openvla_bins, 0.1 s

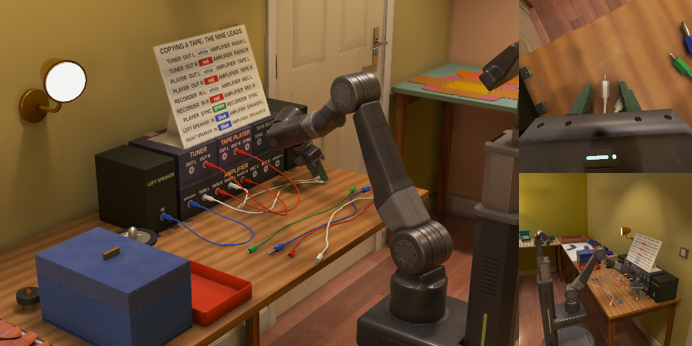R 188 6 2575, 44 72 54, 51 30 -81, 44. Base. Camera 1738, -1 -94 -35

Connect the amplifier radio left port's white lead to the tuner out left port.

129 128 128 128 128 128 10 128 128 128
